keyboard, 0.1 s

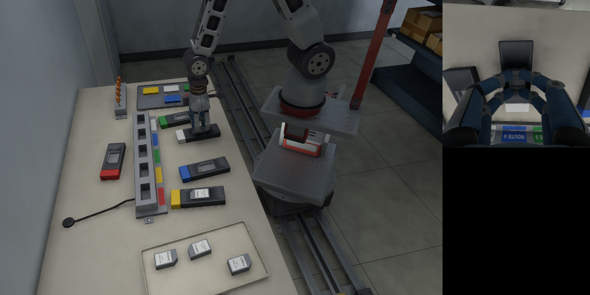R -76 701 907, 0 100 0, 29 0 -96, 9, tips 19 -13 145, 18 12 145, -18 11 145, -18 -12 145. Base. Camera 744, 0 66 75, 100 0 0

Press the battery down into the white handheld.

> r2 z6 ring 0 -1 1
